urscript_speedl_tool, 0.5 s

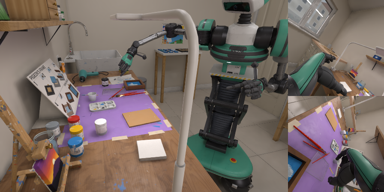R -154 335 1155, -57 82 -3, 8 3 -100, 41, tips 15 8 124, 15 85 125, 7 43 75, -10 40 66, -21 39 59. L 405 260 677, -98 12 -18, -13 35 93, 96, tips 15 12 123, 21 -106 124, 4 -106 125, -13 -107 122, -28 -104 102. Base. Camera 1223, 0 41 91, 100 -1 0

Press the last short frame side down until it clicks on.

halt
